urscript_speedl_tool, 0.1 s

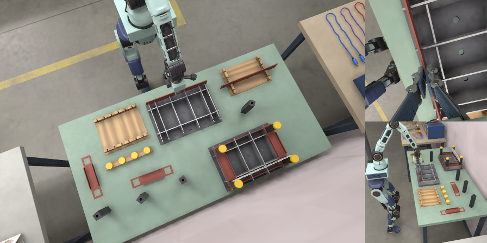R -12 1121 420, 0 100 0, 37 0 -93, 3. Base. Camera 2031, 2 98 22, 100 -2 0

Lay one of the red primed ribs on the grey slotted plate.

speedl(in_tool([0.000, -0.002, 0.068, 0.00, 0.00, 0.00]), a=5)
rq_move(255)
set_base([0.000, 0.000, 0.00])
